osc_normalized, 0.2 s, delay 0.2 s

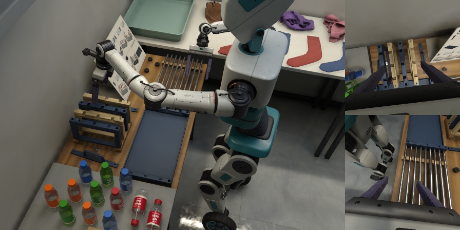R 343 -258 807, -9 52 -85, 99 16 -1, 101. L 666 225 991, 19 3 -98, 15 -99 0, 128. Base. Camera -28 1222 2174, 21 -63 -75, -93 -37 4

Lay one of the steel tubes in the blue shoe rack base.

[0.002, 0.004, -0.054, 0.002, 0.003, 0.003, 0.51, 0.000, 0.000, 0.000, 0.000, 0.000, 0.000, -1.00, 0.000, 0.000, 0.000]
